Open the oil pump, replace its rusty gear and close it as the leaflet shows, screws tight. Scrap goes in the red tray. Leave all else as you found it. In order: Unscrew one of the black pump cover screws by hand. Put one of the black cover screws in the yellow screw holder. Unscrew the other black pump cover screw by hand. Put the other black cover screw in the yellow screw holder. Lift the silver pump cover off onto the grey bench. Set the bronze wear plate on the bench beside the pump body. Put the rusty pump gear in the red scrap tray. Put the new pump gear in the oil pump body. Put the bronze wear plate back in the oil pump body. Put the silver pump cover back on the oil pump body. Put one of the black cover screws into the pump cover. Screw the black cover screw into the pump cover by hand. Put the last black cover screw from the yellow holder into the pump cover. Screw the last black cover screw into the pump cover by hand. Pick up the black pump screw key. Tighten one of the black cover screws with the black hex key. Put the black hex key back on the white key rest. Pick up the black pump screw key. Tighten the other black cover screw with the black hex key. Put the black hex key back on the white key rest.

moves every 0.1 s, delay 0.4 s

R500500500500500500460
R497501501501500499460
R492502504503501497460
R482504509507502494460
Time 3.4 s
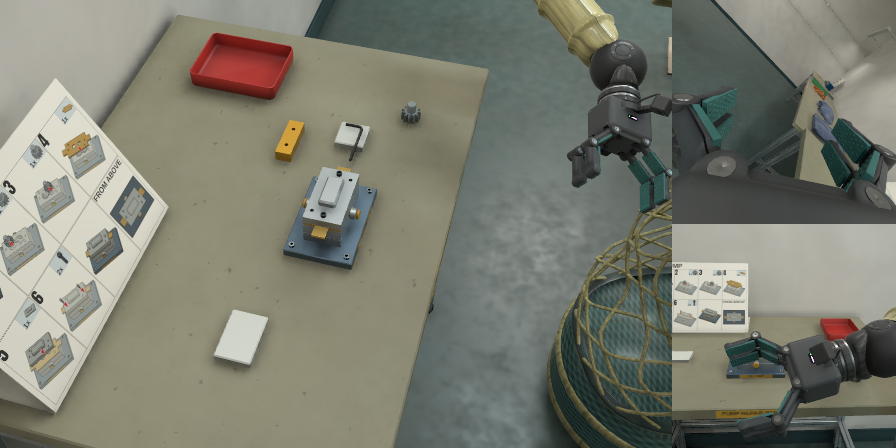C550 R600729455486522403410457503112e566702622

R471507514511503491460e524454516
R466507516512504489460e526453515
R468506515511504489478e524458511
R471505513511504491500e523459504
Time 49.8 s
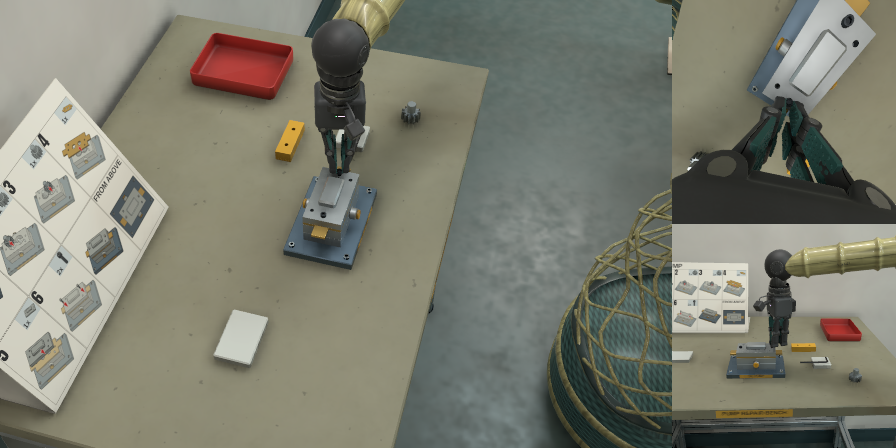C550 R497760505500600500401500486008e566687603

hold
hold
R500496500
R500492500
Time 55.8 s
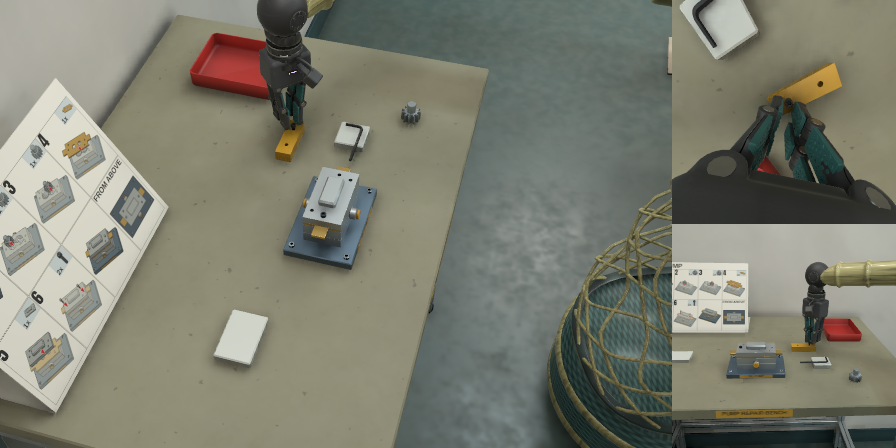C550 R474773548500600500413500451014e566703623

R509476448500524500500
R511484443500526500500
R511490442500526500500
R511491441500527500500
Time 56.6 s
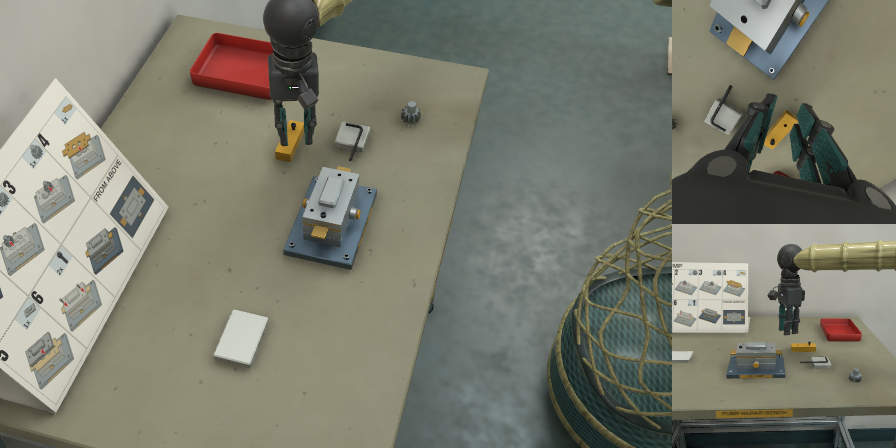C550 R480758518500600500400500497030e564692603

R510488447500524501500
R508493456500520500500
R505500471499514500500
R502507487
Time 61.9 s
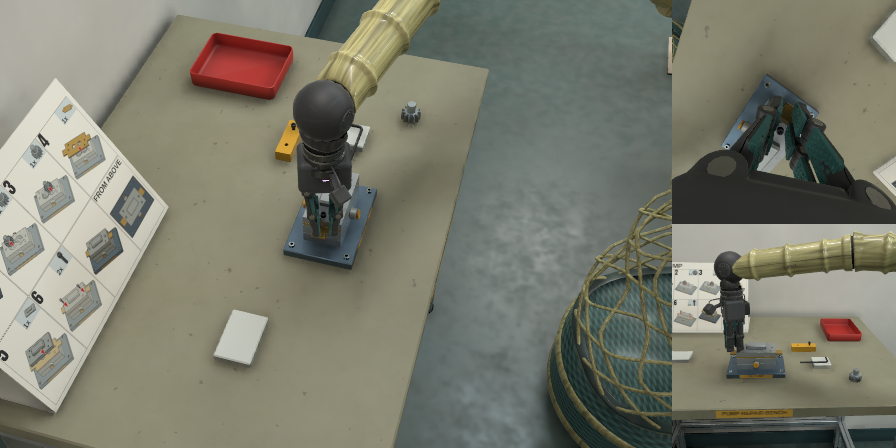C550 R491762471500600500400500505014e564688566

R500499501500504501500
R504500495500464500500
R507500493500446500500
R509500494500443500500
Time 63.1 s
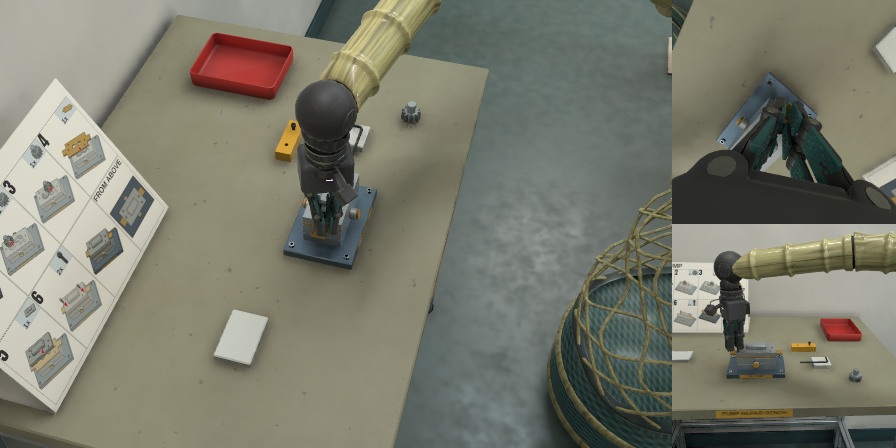C550 R493762472499600500403499474008e563689568

R497500498500524499514
R493500496499548500506
R491500497500557500500
R490500500500557500500
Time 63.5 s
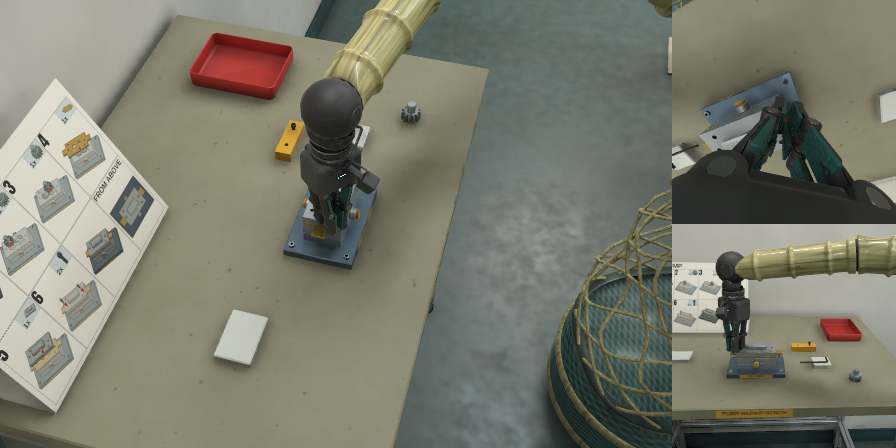C550 R494762472500600500419500441008e562691571

R490499502500557500500e506489489
R490499504500556501500e506488490
R492499506500556501500e506488493
R494500507500555501486e506489495
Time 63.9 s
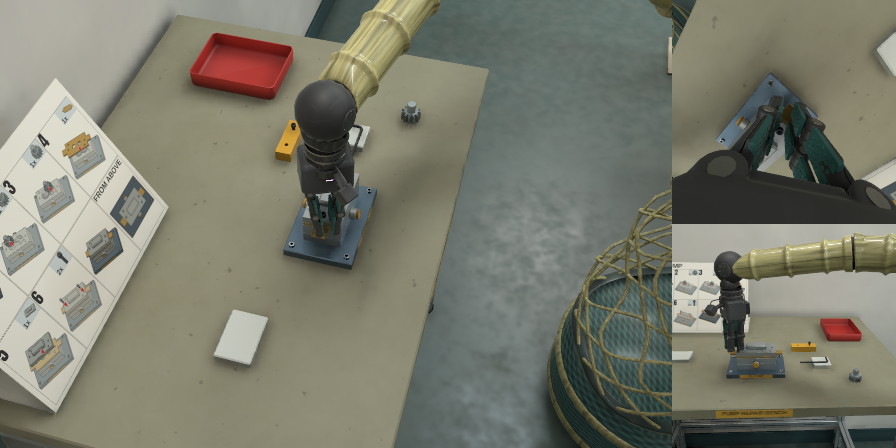C550 R492762471500600500400500493014e563689567

R497499504500526500500e503495498
R503499497500481500500e498504502
R506499494500453500500
R508499494500444500500
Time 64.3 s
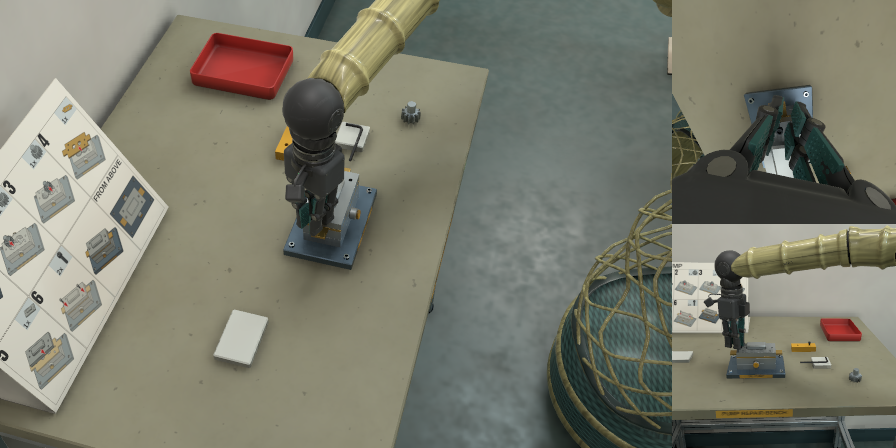C550 R488762473500600500430500571014e565685563

R509499496500444500500
R510499498500444499500e496507510
R510499500500444498500
R510499502500444499500
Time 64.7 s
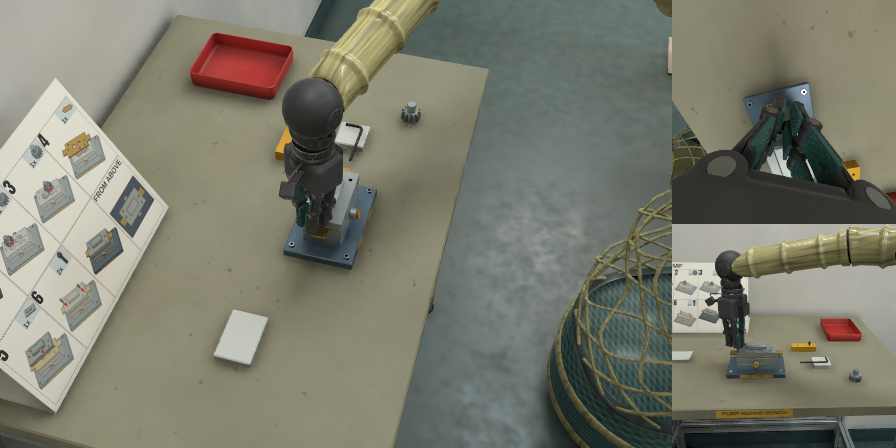C550 R488762472500600500423500564009e565685563

R508499503500458499513
R501499500500500499500
R494500497500539499500
R491501497500554499492
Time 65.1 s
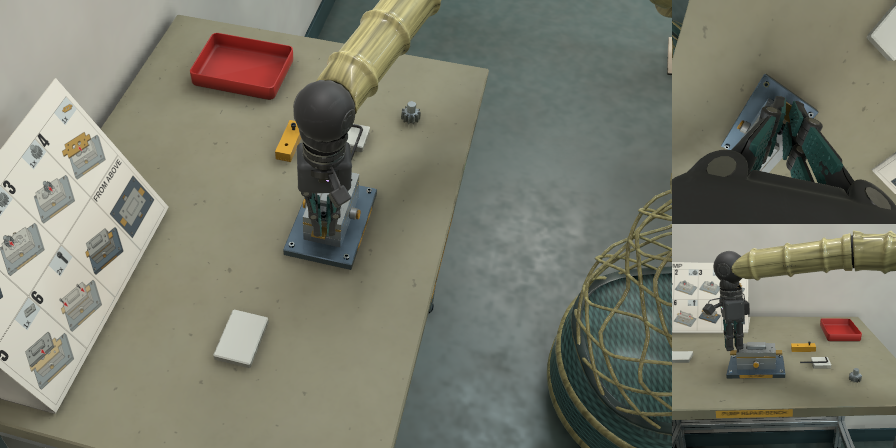C550 R492762471499600500401499484009e563689568

R490500500500557500500e505490486
R490499503500556500500e506488488
R491498504500556501500
R493500506500556501500
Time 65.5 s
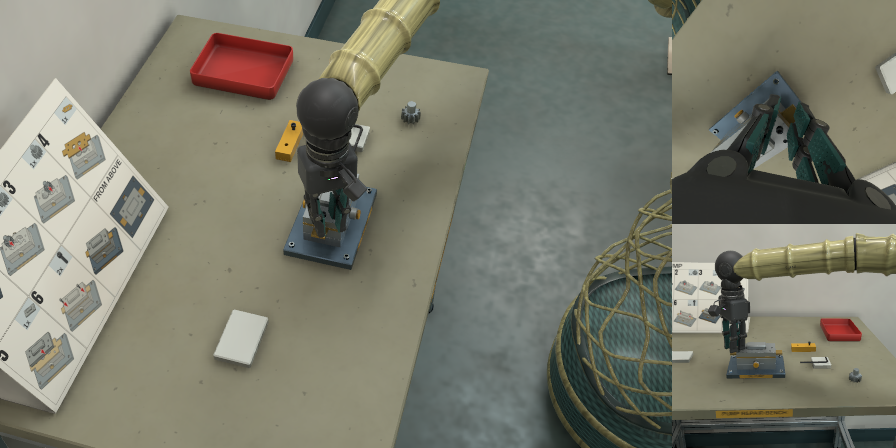C550 R493761471500600499403500476022e563690568

R494500508500553501486
R498499503500519500500
R503500497500474500500
R506499494500449500500e496508504
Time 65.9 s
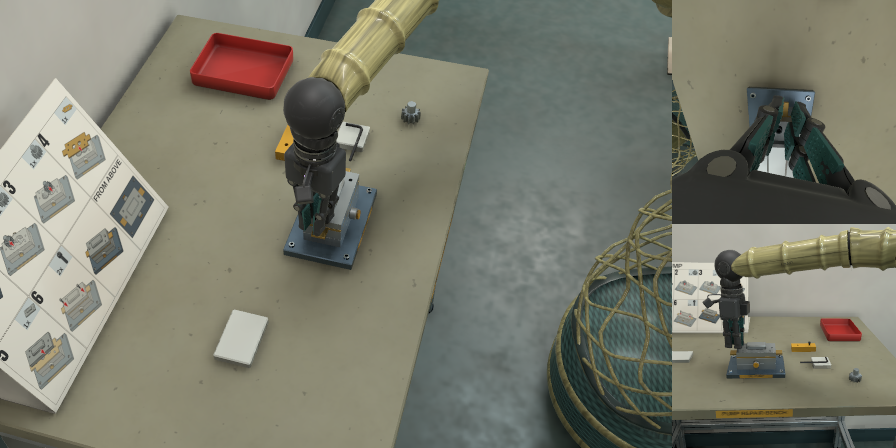C550 R489761472500600500418500558014e565686563

R508499494500444500500e496508505
R509499496500443500500
R510500498500443499500
R510500500500444499500
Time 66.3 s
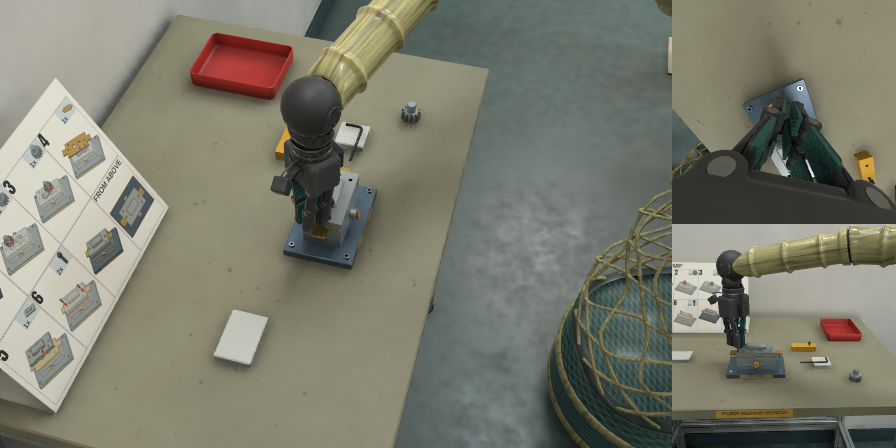C550 R488762473500600500435500576008e565685563

R510500502500445499500
R506499502500466499514
R499500500500509499500
R493500498500543499506e504492488
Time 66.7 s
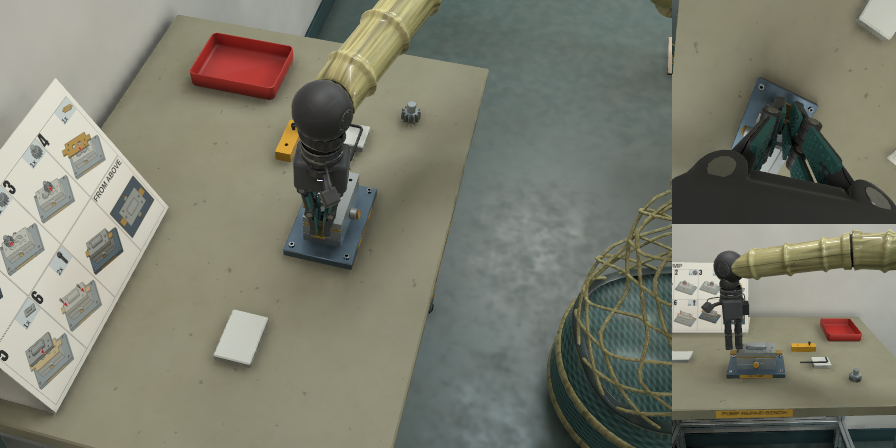C550 R492762471499600500400499501008e564688567

R491500498500555499500
R490499500500557500500
R491500503500557500500
R491500505500556501500
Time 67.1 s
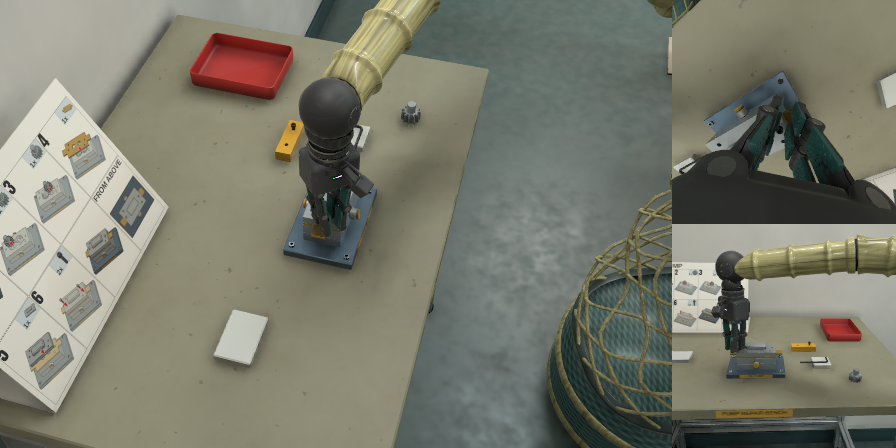C550 R493761472499600499408499462021e562690570

R493500506500556501500e506488493
R495499506500548501485e506488494
R499498501500509500500e501498499
R504500495500467500500
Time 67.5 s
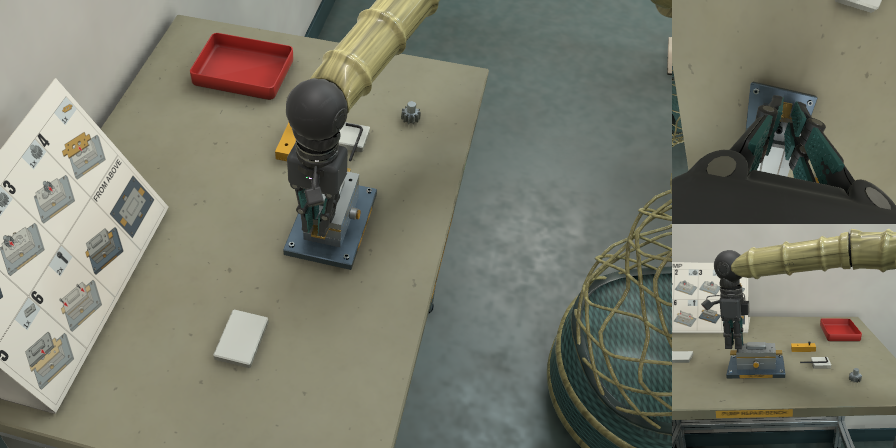C550 R489761472500600500410500543015e564687564

R507500494500447500500
R508500495500444500500
R510500497500443499500e496508509
R510500498500443499500
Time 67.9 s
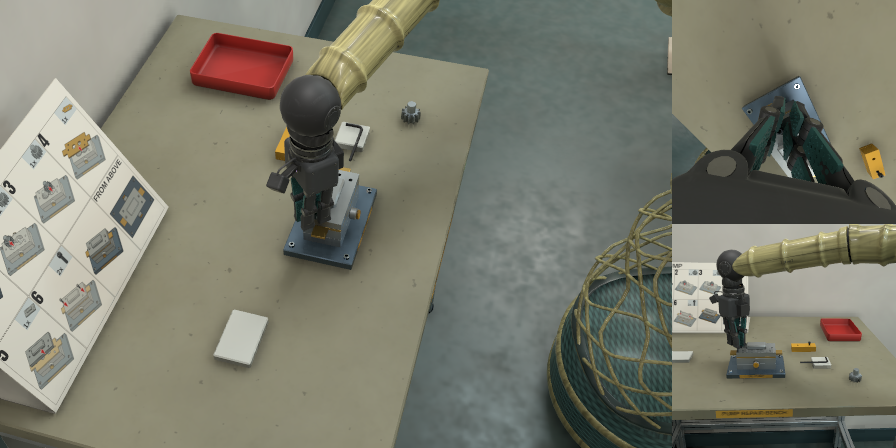C550 R487761474500600500446500584009e566684562

R510500501500444499500
R510500503500444498500
R508500503500459498500
R504500502500481499500
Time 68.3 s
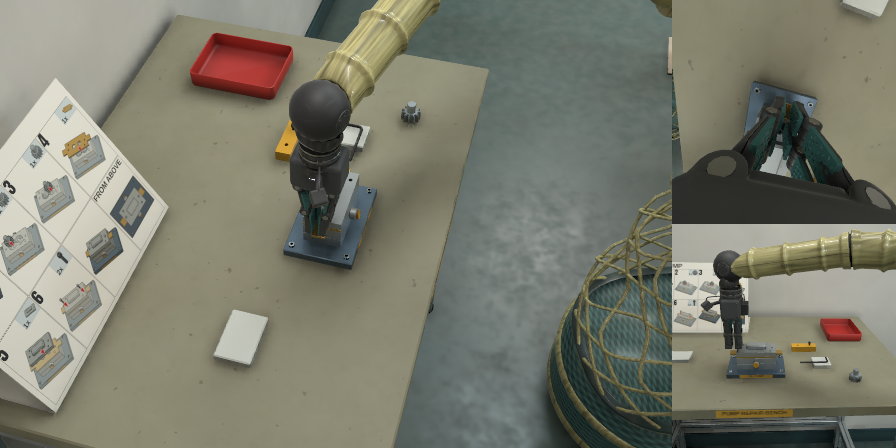C550 R491761471499600500402499518009e564687565

hold
hold
R497500498500525499513
R492500496500548500505
